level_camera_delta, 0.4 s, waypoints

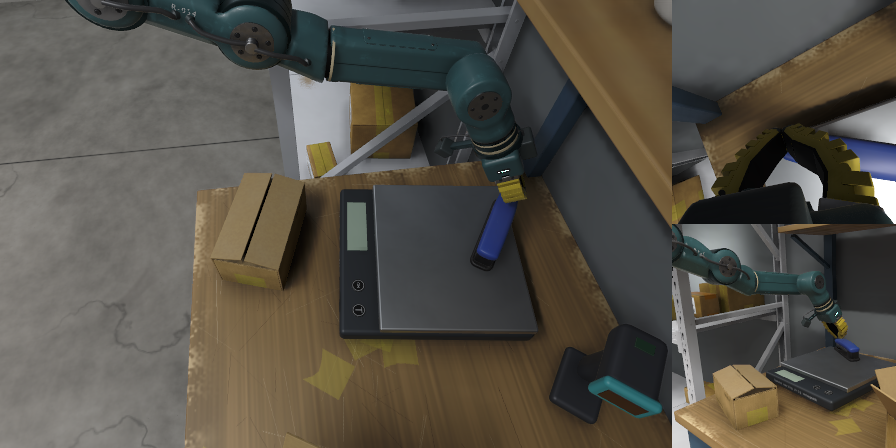R 309 565 429, 52 85 -7, -12 -1 -99, 0. Base. Camera 1519, 1 84 54, 100 -1 0

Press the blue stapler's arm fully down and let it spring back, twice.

R493494497502499503501 B500500500
